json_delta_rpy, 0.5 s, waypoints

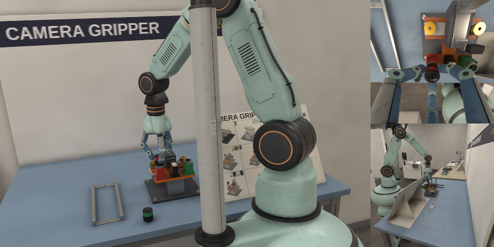R 334 243 157, -1 0 -100, -50 -87 0, 31, tips 0 -24 146, 20 11 147, -20 12 147. Base. Camera -625 420 574, 92 -26 -30, -29 -96 -4

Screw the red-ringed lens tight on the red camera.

{"arm": {"position": {"x": -0.1, "y": 0.0, "z": -0.1}, "rotation": {"roll": -0.1, "pitch": 0.0, "yaw": 56.8}, "grip": 0.24, "thumb": {"thumb_x": 0.0, "thumb_y": -1.7, "thumb_z": 0.1}, "index": {"index_x": 2.0, "index_y": 1.0, "index_z": 0.0}, "middle": {"middle_x": -2.0, "middle_y": 1.0, "middle_z": 0.0}}}
